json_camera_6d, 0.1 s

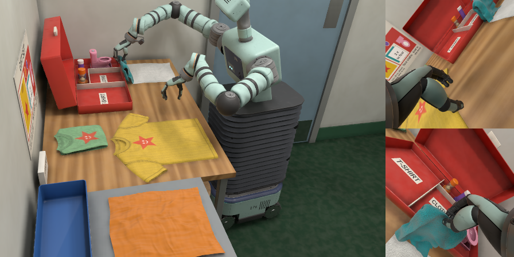R -371 -349 1918, -6 83 55, -96 10 -27, 0, tips 13 35 103, 17 48 104, 3 47 104. L -92 -143 1674, -8 83 55, 99 2 10, 45, tips 12 -10 105, 18 -68 105, 3 -68 105. Base. Camera 1671, 7 -84 -55
{"right": {"position": [-0.371, -0.349, 1.918], "rotation": [0.276, 0.544, -0.792, -0.959, 0.101, -0.265], "gripper": 0.000, "thumb": [0.013, 0.035, 0.103], "index": [0.017, 0.048, 0.104], "middle": [0.003, 0.047, 0.104]}, "left": {"position": [-0.092, -0.143, 1.674], "rotation": [-0.071, -0.553, 0.830, 0.995, 0.025, 0.101], "gripper": 0.045, "thumb": [0.012, -0.010, 0.105], "index": [0.018, -0.068, 0.105], "middle": [0.003, -0.068, 0.105]}, "base": [0.000, 0.000, 0.000]}

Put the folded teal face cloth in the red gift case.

{"right": {"position": [-0.387, -0.337, 1.921], "rotation": [0.276, 0.544, -0.792, -0.959, 0.098, -0.267], "gripper": 0.000, "thumb": [0.014, 0.042, 0.100], "index": [0.017, 0.041, 0.102], "middle": [0.003, 0.046, 0.103]}, "left": {"position": [-0.092, -0.143, 1.674], "rotation": [-0.071, -0.553, 0.830, 0.995, 0.025, 0.102], "gripper": 0.046, "thumb": [0.012, -0.010, 0.105], "index": [0.018, -0.068, 0.105], "middle": [0.003, -0.068, 0.105]}, "base": [0.000, 0.000, 0.000]}
